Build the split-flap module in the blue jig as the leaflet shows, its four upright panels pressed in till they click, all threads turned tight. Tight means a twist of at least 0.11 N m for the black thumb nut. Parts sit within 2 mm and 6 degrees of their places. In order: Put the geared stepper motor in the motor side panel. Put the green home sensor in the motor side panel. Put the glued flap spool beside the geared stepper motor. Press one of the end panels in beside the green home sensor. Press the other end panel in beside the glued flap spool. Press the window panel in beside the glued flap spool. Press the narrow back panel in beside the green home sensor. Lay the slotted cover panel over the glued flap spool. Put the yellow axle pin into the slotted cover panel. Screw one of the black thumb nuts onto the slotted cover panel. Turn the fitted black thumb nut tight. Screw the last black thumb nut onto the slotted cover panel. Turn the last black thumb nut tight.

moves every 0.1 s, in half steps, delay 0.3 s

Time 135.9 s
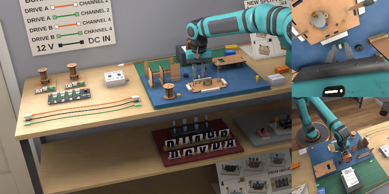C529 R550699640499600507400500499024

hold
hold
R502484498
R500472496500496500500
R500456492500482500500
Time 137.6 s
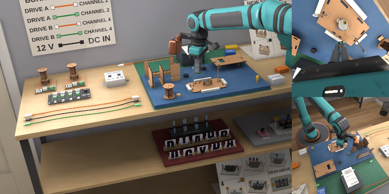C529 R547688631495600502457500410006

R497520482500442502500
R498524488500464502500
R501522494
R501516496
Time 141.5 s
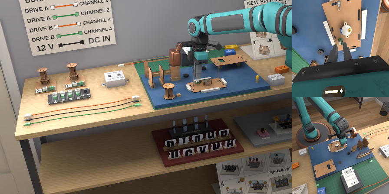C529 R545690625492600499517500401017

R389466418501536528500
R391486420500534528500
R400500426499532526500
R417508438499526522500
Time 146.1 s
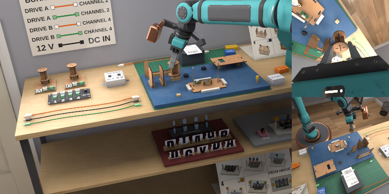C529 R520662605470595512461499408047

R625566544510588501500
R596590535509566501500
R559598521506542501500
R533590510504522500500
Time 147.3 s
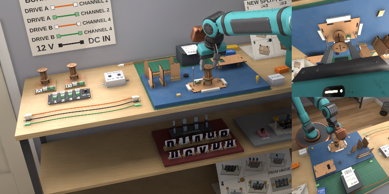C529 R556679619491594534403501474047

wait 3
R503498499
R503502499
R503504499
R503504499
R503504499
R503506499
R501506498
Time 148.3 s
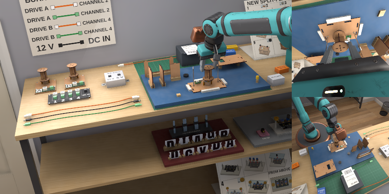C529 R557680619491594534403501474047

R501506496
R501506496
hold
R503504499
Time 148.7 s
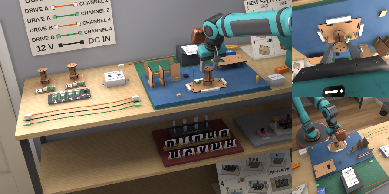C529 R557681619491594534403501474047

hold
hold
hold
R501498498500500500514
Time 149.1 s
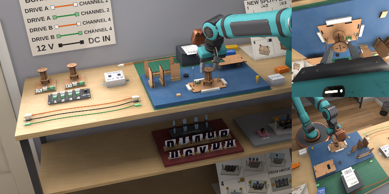C529 R557682619491594534403501474047

hold
hold
hold
hold
hold
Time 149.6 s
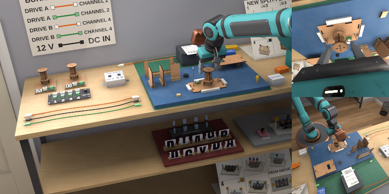C529 R557682619491594534403500474061

R501478496
R499456497
R481430500
R456416507502502501461
R416420513502504501500
R381436519502506501500
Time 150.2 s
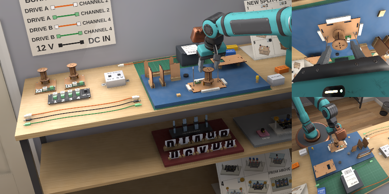C529 R556679619491594534403501474061

R356458524504506501500
R346476527504506501500
R343490525503506503500
R343498524503506503500
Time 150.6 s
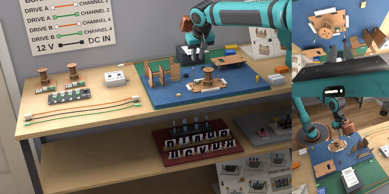C529 R542666622492593535403501476022

R351508524503506503500
R364518520503506503500
R391530516
R419536511501504502500
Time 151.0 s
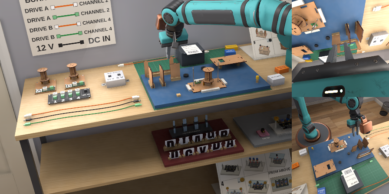C529 R516665626493593537402500480022

R451536507
R477532503
R492518500
R498508498
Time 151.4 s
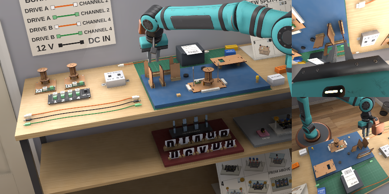C529 R498670629493592538401500483022

hold
hold
hold
hold
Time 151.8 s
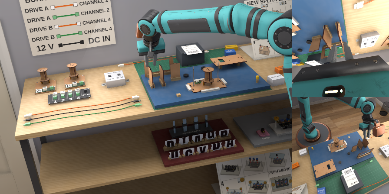C529 R496674630493592538401500483022

hold
R499510496500498500500
R499524496
R499540496
R499548498
R500544498
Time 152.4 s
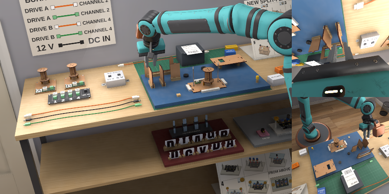C529 R496675630493592538402500483022

R500534498
R502518499
hold
hold
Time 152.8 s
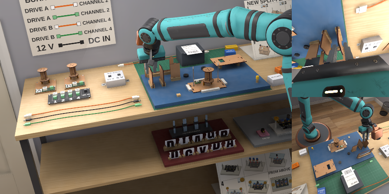C529 R495683630493592538402500482022

hold
R500496498500500500478
hold
hold
hold
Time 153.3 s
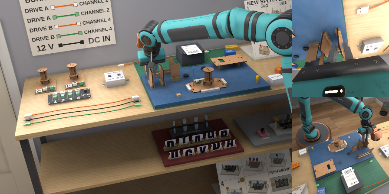C529 R495685630493592538402500482022

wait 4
R501496496
hold
hold
R500482498
R502464499
R503438497
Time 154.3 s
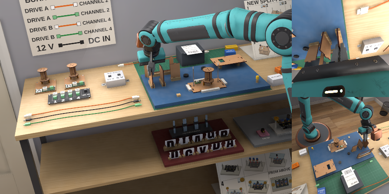C529 R495684629493592538402500482003

R508418494
R523394491
R543382483
R577386471
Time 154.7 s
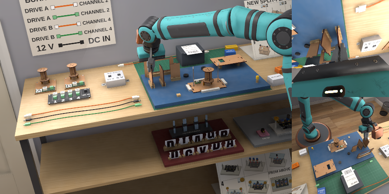C529 R495678629493592538402500482003

R606404459
R633440449
R644474446
R645514444
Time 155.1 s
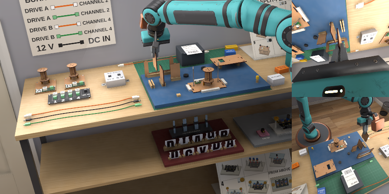C529 R503661626493592538402499482003

R637548450
R608582462
R575602477
R540604489
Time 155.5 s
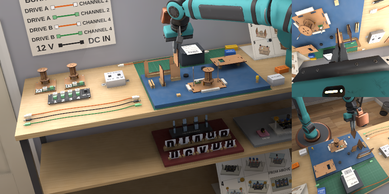C529 R526657618492592538402499482003

R520592494
R507568497
R502546499
R500524498
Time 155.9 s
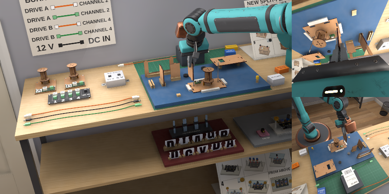C529 R538674614493592538402500482003

hold
hold
hold
hold
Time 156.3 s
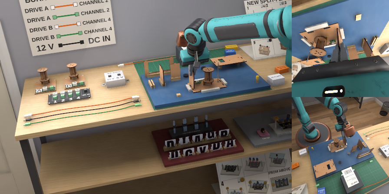C529 R539682615493592538402500482003

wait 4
R502502499
R502504499
R502506499
R502504499
R502504499
R500504498
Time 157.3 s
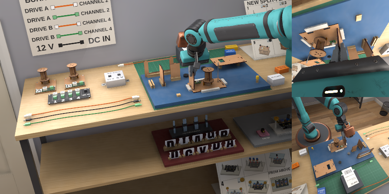C529 R539683615493592538402500482003

R500508498
R501510496
R503512497
R502514499
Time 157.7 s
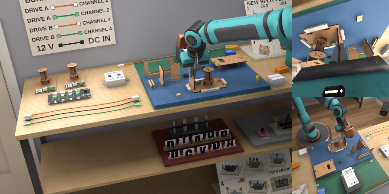C529 R539684615493592538402500482003

R502516499
hold
hold
R500506498
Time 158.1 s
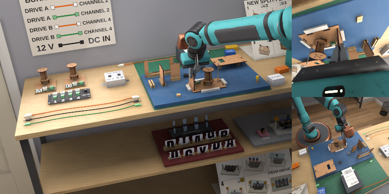C529 R539685614493592539402499482003

R500498498499500498511
hold
R502496499500500500500
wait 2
R500496498
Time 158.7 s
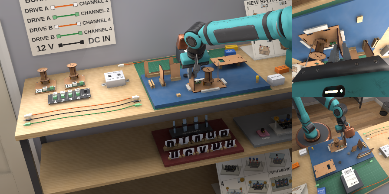C529 R539685615493592538402500482014

hold
hold
R502482499
R500464498
R498436500
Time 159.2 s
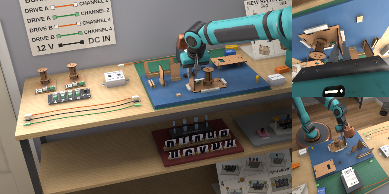C529 R539685615493592538402500482014

R489420504
R462416520
R429426539500500500508
R401450555
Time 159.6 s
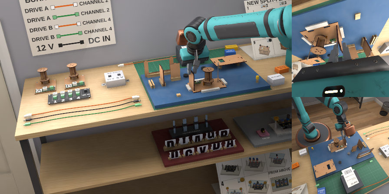C529 R539678615493592538402500482014

R389474562
R392496559500502500500
R404508551
R425520540
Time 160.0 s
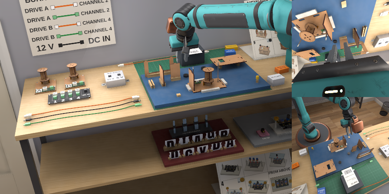C529 R527667621493592538402500482022

R444528528
R467530517
R484526507
R496516501
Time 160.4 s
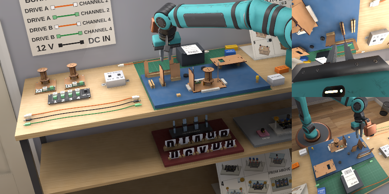C529 R511669630494592538401500483022

hold
hold
hold
hold
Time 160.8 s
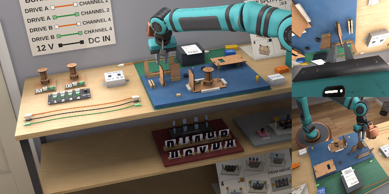C529 R508674632494592538401500483022

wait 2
R500510498500498500500
R500524498
R500540498
R500548498
R500544498
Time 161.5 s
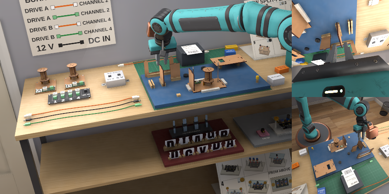C529 R508675632493592538402500483022

R500534498
R500518498
hold
hold
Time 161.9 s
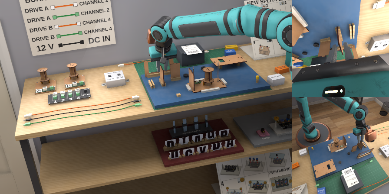C529 R508683632493592538402500482022

hold
R502496499500500500478
hold
hold
hold
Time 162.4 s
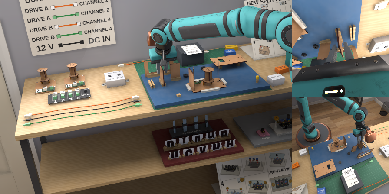C529 R508685632493592538402500482022

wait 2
R500484498
R500470498
R501446496
R503426497
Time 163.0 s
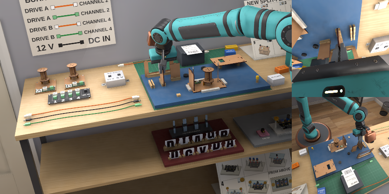C529 R508684632493592538402500482003

R502402499
R507386497
R524374493
R550372487
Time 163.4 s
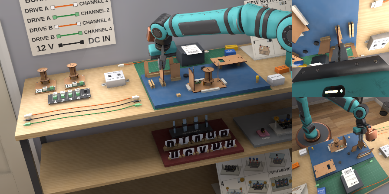C529 R508678632493592538402500482003

R585388481
R612412477
R634442474
R643462470
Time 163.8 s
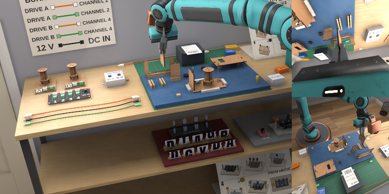C529 R511659631493592538402500482003

R649480470
R651488468
R651494468
R649500470
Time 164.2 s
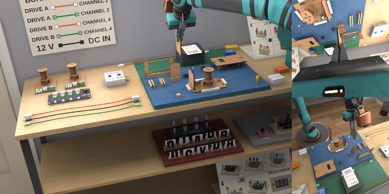C529 R531647627493592538402500482003

R636524473
R619554477
R582588485
R549610491
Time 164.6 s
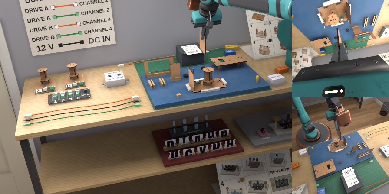C529 R556646623493592538402499482003

R521618499
R508616500
R502602500
R502584500
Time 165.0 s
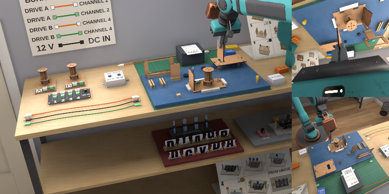C529 R571658620493592538402500482003

R500560500
R500540498
R500522498
hold
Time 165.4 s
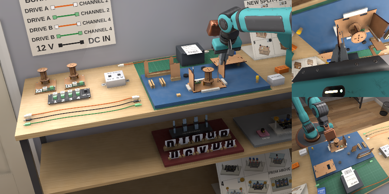C529 R572676620493592538402500482003

hold
hold
hold
hold
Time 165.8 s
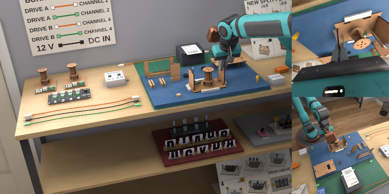C529 R572682621493592538402500482003

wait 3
R503500497
R503504497
hold
R500504498
R500504498
R500506498
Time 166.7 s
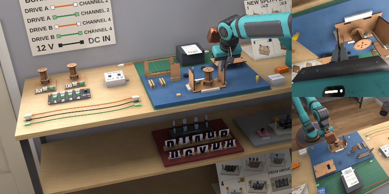C529 R572683621493592538402500482003

R500508498
R500510498
R500512498
R502516499
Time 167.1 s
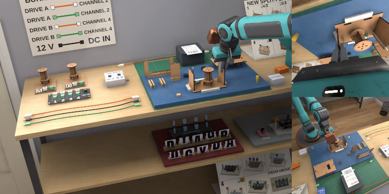C529 R572684621493592538402500482003

hold
hold
hold
R500506498
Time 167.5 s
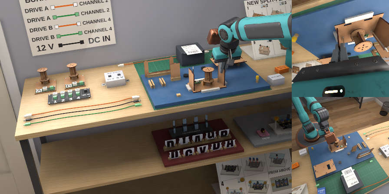C529 R572684620493592538402500482003

R500500498498500500511
R500498498
hold
hold
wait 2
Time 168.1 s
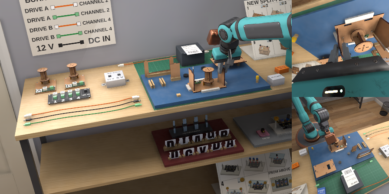C529 R572685621493592538402500482014

hold
R502478499
R500458498
R496428501500504502500
R484410507497510503500
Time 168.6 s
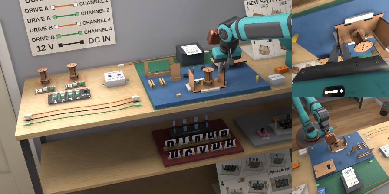C529 R572684620493592537402500482014

R450416521492530508500
R414436539484550515508
R381466555478568521500
R366486561474576522500
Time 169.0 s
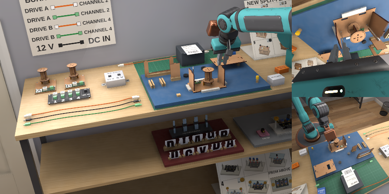C529 R571673621493593537401498486014

R361496563474580519500
R359498561474582518500
R360498562475584515500
R361500562477584512500
